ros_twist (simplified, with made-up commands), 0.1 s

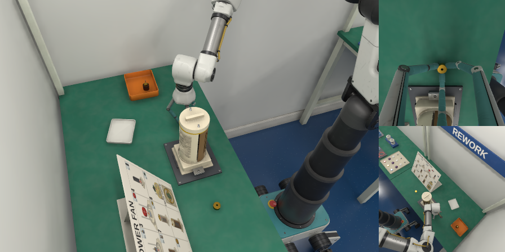R 468 -329 22, 0 0 -100, -89 46 0, 18, tips 0 -15 198, 14 8 199, -13 8 199. Base. Camera 701 428 979, -20 -60 -78, -96 29 3

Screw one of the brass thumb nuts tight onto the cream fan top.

twist: {linear: {x: -0.001, y: 0.001, z: 0.028}, angular: {x: 0.00, y: 0.00, z: 0.00}}
gripper: {position: 0.019}
thumb: {thumb_x: 0.000, thumb_y: 0.000, thumb_z: 0.000}
index: {index_x: 0.000, index_y: 0.000, index_z: 0.000}
middle: {middle_x: 0.000, middle_y: 0.000, middle_z: 0.000}
cmd_vel: {linear: {x: 0.000, y: 0.000}, angular: {z: 0.00}}
